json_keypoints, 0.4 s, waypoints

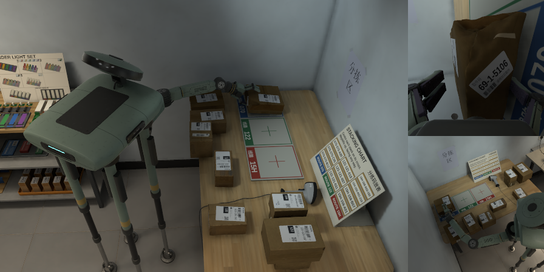R 945 -347 76, 44 -76 -47, -24 41 -88, 119. Base. Camera -783 -898 1438, 64 34 -69, 46 -89 -1
{"arm": {"points": [891.2, -255.5, 132.5, 961.1, -375.1, 137.0, 928.0, -318.6, 14.7]}, "base": [0.0, 0.0, 0.000]}

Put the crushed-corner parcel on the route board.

{"arm": {"points": [882.3, -237.1, 134.0, 951.0, -357.5, 136.9, 917.3, -299.6, 15.3]}, "base": [0.3, 0.0, 0.000]}
